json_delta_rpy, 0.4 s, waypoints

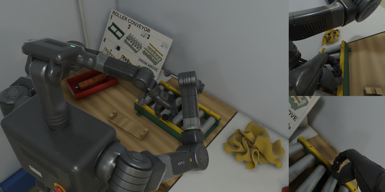R 618 -144 84, 0 1 -100, 100 2 0, 19, tips 14 31 123, 24 67 125, 6 64 125, -10 40 58, -21 40 52. L 444 -111 85, 0 1 -100, -33 94 1, 31, tips 16 -24 124, 23 -70 126, 7 -70 125, -10 -41 61, -22 -40 55. Base. Camera -247 -435 1026, 58 36 -73, 54 -84 1

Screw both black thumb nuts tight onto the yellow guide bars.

{"right": {"position": {"x": 1.1, "y": 1.9, "z": 0.7}, "rotation": {"roll": -0.5, "pitch": -0.1, "yaw": -35.2}, "grip": 0.06, "thumb": {"thumb_x": 1.3, "thumb_y": 5.7, "thumb_z": -1.4}, "index": {"index_x": -0.5, "index_y": -2.3, "index_z": -0.6}, "middle": {"middle_x": 0.1, "middle_y": -2.7, "middle_z": -1.1}, "ring": {"ring_x": 0.0, "ring_y": 0.9, "ring_z": -1.2}, "little": {"little_x": 0.2, "little_y": 0.5, "little_z": -1.1}}, "left": {"position": {"x": -0.4, "y": -0.7, "z": 0.6}, "rotation": {"roll": -0.3, "pitch": 0.1, "yaw": 35.2}, "grip": 0.09, "thumb": {"thumb_x": -0.2, "thumb_y": -8.8, "thumb_z": -1.0}, "index": {"index_x": 0.1, "index_y": 7.4, "index_z": -0.4}, "middle": {"middle_x": -0.4, "middle_y": 3.6, "middle_z": -0.7}, "ring": {"ring_x": 0.0, "ring_y": 0.6, "ring_z": 5.1}, "little": {"little_x": 0.5, "little_y": 1.0, "little_z": 4.4}}}
